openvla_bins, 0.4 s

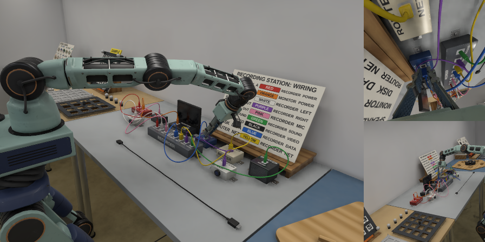R 122 46 1144, -41 59 70, -76 20 -62, 16. Base. Camera 533, 3 -93 -37

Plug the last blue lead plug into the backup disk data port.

128 135 131 128 128 128 0 128 128 128
